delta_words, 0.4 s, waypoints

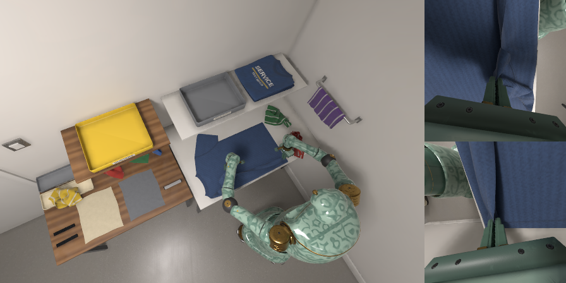R 671 1571 560, 13 95 -28, -44 31 84, 4. L 236 1548 422, 1 99 -16, 4 -16 -99, 4. Base. Camera 2344, 7 92 39, 100 -7 0

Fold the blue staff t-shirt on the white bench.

R left 1 down 9 away 3 tipnear 2 tipright 1 close 3 L left 4 down 30 away 7 tipnear 1 cw 6 close 1 B500500500
